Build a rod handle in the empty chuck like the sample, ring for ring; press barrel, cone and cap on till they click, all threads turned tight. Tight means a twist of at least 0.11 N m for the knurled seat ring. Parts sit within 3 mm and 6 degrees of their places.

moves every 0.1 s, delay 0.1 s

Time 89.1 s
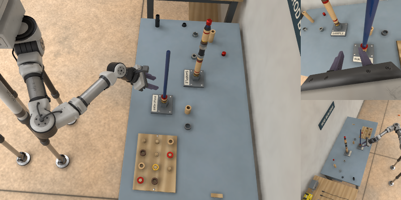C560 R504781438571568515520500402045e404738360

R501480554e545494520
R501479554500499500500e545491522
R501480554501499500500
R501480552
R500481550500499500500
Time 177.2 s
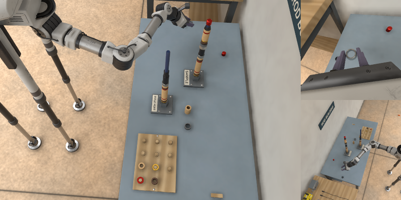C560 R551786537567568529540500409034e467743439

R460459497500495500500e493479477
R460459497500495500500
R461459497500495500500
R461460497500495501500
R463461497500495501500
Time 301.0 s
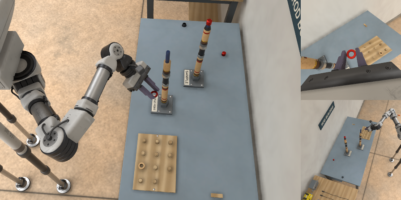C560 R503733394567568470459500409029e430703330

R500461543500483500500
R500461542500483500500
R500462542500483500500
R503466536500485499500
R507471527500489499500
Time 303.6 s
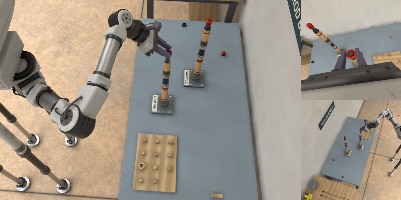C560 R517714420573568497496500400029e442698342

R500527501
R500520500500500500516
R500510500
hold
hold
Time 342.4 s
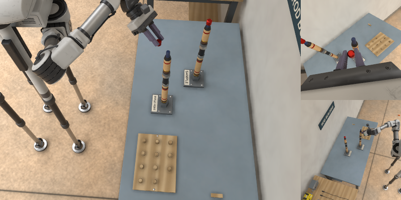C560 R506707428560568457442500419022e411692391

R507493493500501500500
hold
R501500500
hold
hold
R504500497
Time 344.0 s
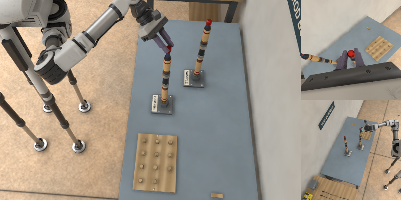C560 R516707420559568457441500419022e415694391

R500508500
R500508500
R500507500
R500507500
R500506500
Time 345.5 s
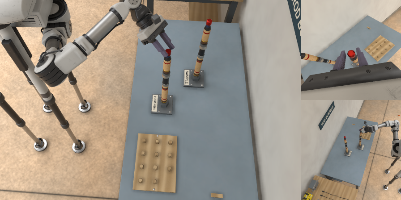C560 R516710420559568457441500419038e414695390

R499499501
R496497503
R491495507
R482491512
R474488518
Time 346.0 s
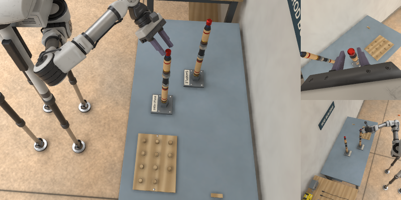C560 R512708422559568457441500419038e413694390

R467488523
R464490526
R465492526
R468495523
R476497517501500501500
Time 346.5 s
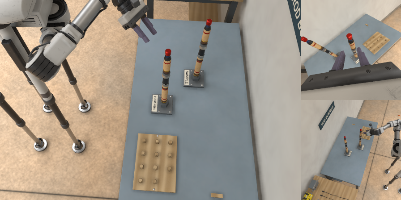C560 R496703434560567456441500419038e408689392

R484499511
R493499505
R498500502
hold
hold
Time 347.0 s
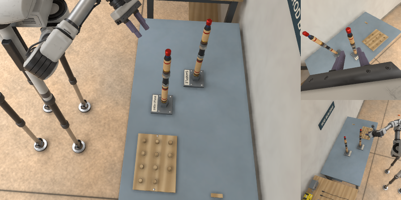C560 R492703437559568457441500419038e407688392

hold
hold
hold
hold
hold
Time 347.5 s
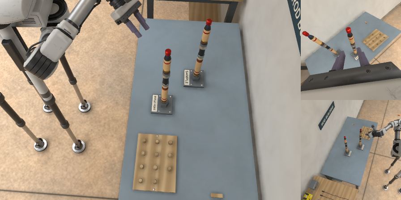C560 R492703437559568457441500419038e407688392

done
